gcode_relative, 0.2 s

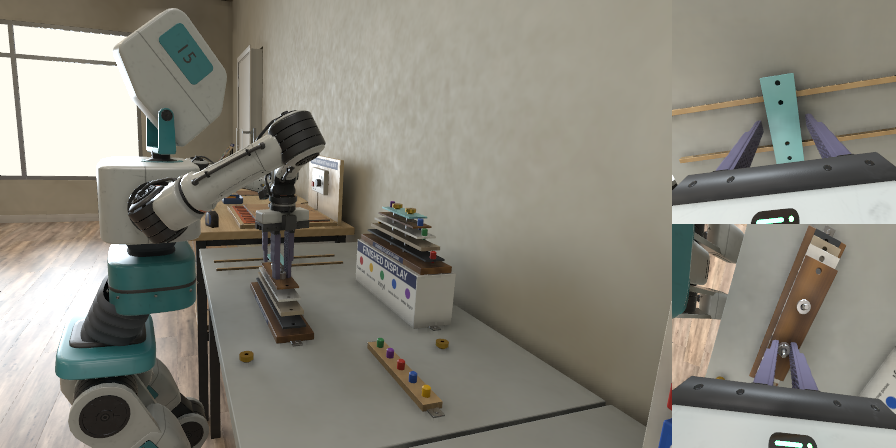R 345 -101 117, 0 0 -100, 99 17 0, 21. L 481 368 21, 1 0 -100, 100 -9 1, 79. Base. Camera -3 -1174 477, 41 89 -20, 91 -41 4

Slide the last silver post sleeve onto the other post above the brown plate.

T1 G91 G1 X0.2 Y-0.1 Z0.5 A0.0 B0.0 C0.0 S39.9
T2 G91 G1 X-0.1 Y-0.1 Z-0.3 A0.0 B0.0 C0.0 S39.2
